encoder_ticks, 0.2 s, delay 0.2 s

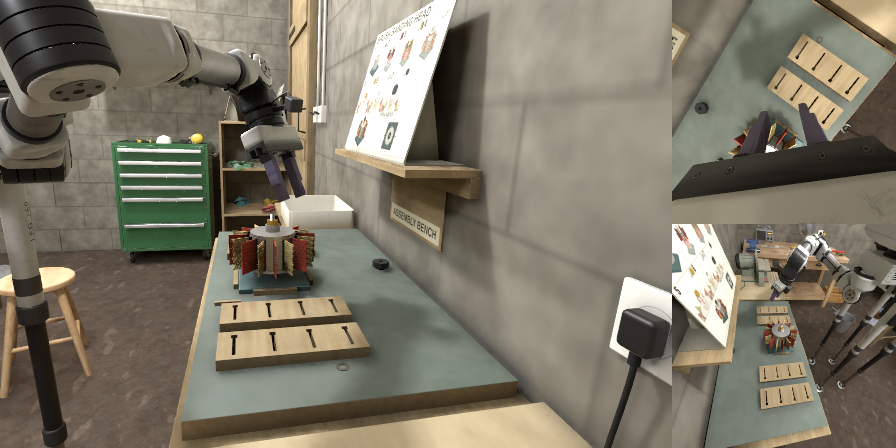R joints 63 109 -75 126 -90 96 104, 673 -24 253, 33 -25 -91, -63 -78 -1, 41. Torso joints 616. Base. Camera 632 -762 377, 17 96 -24, 99 -16 3
2760,3288,1191,3485,1023,3138,3230,41,616,0,0,2048

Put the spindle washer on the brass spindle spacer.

2839,3224,1141,3315,1070,3156,3229,41,615,0,0,2048
